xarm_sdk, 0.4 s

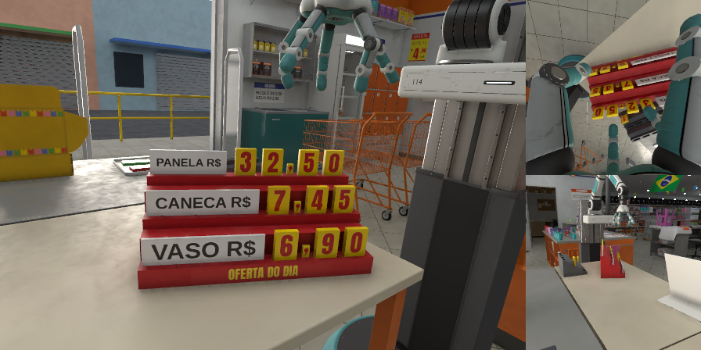R 573 77 356, 0 -1 -100, 7 -100 1, 109, tips 0 -64 147, 113 -37 129, 36 50 147, -36 50 147, -112 -37 129. Base. Camera 924 474 338, -50 -82 -26, -86 51 6
arm.set_servo_cartesian([573.0, 76.5, 355.8, 179.5, 0.0, 3.9])
arm.set_gripper_position(585)
arm.move_thumb(0.0, -63.5, 146.7)
arm.move_index(112.6, -36.5, 129.3)
arm.move_middle(36.3, 49.9, 147.0)
arm.move_ring(-36.5, 50.3, 146.9)
arm.move_little(-112.4, -36.9, 129.5)
base.move(0.0, 0.0, 0.0)

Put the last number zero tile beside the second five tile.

arm.set_servo_cartesian([586.7, 88.0, 359.4, 180.1, -0.3, 5.9])
arm.set_gripper_position(647)
arm.move_thumb(0.0, -67.5, 146.7)
arm.move_index(112.1, -36.5, 129.9)
arm.move_middle(40.2, 54.9, 147.0)
arm.move_ring(-40.4, 55.5, 146.8)
arm.move_little(-112.0, -36.1, 130.4)
base.move(-0.1, -0.1, 0.0)
